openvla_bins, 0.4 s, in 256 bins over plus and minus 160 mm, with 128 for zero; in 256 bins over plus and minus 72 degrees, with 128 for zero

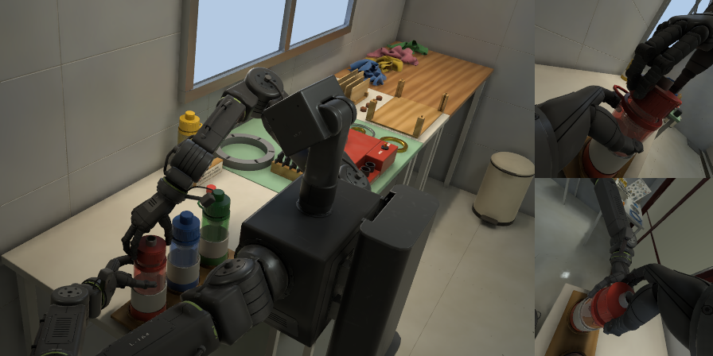R -242 143 1150, -12 84 53, -79 24 -56, 67, tips 13 -1 104, 20 79 105, 5 79 105, -8 33 55, -18 33 49. L -258 202 1182, 80 13 58, 45 51 -73, 61, tips 13 -2 105, 20 -77 106, 6 -76 105, -9 -35 47, -18 -35 43. Base. Camera 1736, 13 -85 -51

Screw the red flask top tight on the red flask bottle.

127 128 127 135 76 97 202 128 130 128 128 126 128 128 126 128 128 128 128 128 128 128 128 128 128 128 128 128 147 127 129 128 128 128 128 127 128 129 128 128 128 128 128 128 128 128 128
